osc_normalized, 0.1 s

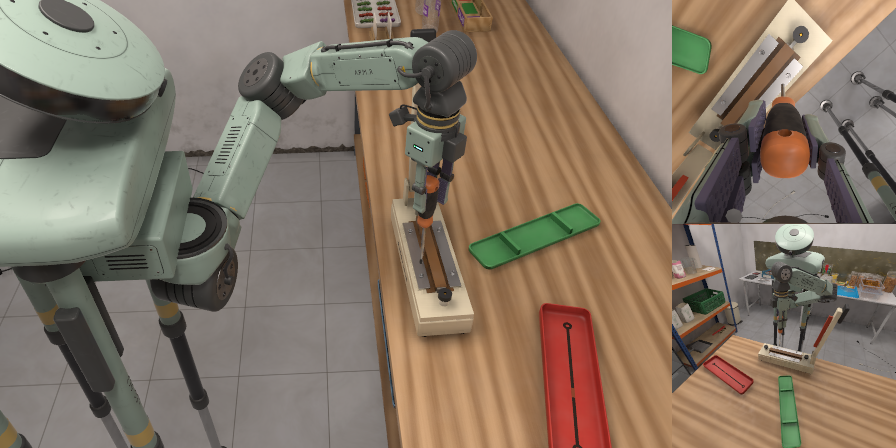R 616 87 252, 0 0 -100, -73 -69 0, 31. Base. Camera 438 -662 889, 2 73 -68, 100 -4 -1

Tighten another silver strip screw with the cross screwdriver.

[-0.004, 0.048, 0.000, -0.008, 0.002, 0.314, 0.64, 0.000, 0.000, 0.000]
